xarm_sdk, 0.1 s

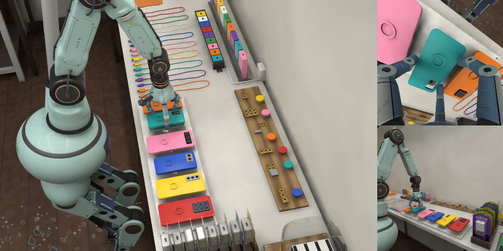R 278 -2 69, 0 0 -100, -2 100 0, 83, tips 0 -56 146, 40 23 146, -40 23 146. Base. Camera 210 -1424 1458, 8 69 -72, 98 -17 -6
arm.set_servo_cartesian([278.5, -1.5, 69.5, -179.9, -0.2, -179.1])
arm.set_gripper_position(498)
arm.move_thumb(0.0, -55.8, 146.3)
arm.move_index(40.2, 23.4, 146.3)
arm.move_middle(-40.4, 23.4, 146.3)
base.move(0.0, 0.0, 0.0)

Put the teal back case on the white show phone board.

arm.set_servo_cartesian([277.5, -1.3, 60.5, -179.7, -0.3, -179.0])
arm.set_gripper_position(408)
arm.move_thumb(0.0, -45.3, 146.7)
arm.move_index(36.1, 15.6, 145.3)
arm.move_middle(-38.1, 17.6, 145.6)
